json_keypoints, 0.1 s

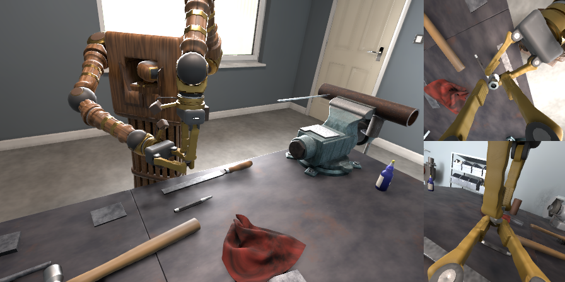R 485 324 99, 40 92 2, 92 -40 2, 15. L 483 330 142, 7 0 -100, -78 -62 -5, 27. Camera 1008 524 457, -87 -22 -45, -27 96 6
{"right": {"points": [437.5, 214.1, 95.9, 469.1, 331.1, 98.3, 501.0, 317.4, 99.0]}, "left": {"points": [474.8, 329.9, 261.5, 464.7, 314.8, 140.5, 501.6, 344.4, 143.0]}}

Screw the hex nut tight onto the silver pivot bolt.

{"right": {"points": [437.8, 214.1, 95.3, 476.3, 328.1, 97.9, 494.6, 320.2, 98.3]}, "left": {"points": [474.5, 329.9, 261.4, 464.5, 314.8, 140.4, 501.2, 344.7, 142.9]}}
